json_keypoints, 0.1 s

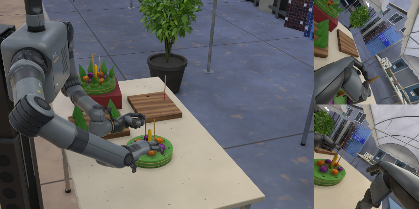R 471 -165 172, 29 41 -87, 66 57 49, 96, tips 17 -13 122, 29 106 123, 6 107 125, -18 107 121. L 455 94 189, 100 -3 -3, -2 -98 21, 0, tips 17 -36 108, 24 -51 110, 6 -44 64, -14 -42 56. Base. Camera 547 -1357 1038, -3 88 -47, 100 5 3
{"right": {"points": [435.8, -214.2, 276.3, 432.3, -198.4, 144.0, 508.8, -132.2, 200.8], "thumb": [16.9, -12.8, 121.9], "index": [29.1, 106.0, 123.5], "middle": [5.6, 107.1, 124.6], "ring": [-18.0, 106.9, 121.1]}, "left": {"points": [335.6, 97.3, 192.1, 455.2, 84.1, 190.8, 455.7, 103.6, 186.7], "thumb": [16.8, -36.0, 108.1], "index": [24.3, -51.1, 109.7], "middle": [5.6, -44.0, 63.6], "ring": [-13.5, -42.2, 56.4]}, "base": [0.0, 0.0, 0.000]}

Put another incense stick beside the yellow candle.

{"right": {"points": [435.7, -214.0, 276.4, 432.2, -198.3, 144.1, 508.7, -132.0, 200.8], "thumb": [16.8, -12.7, 121.9], "index": [29.1, 105.9, 123.5], "middle": [5.6, 107.0, 124.6], "ring": [-18.0, 106.8, 121.1]}, "left": {"points": [335.7, 97.2, 187.9, 455.4, 83.8, 185.8, 455.8, 103.6, 181.7], "thumb": [18.2, -42.5, 105.0], "index": [24.4, -45.9, 105.4], "middle": [5.6, -44.0, 63.5], "ring": [-13.4, -42.2, 56.3]}, "base": [0.0, 0.1, 0.000]}
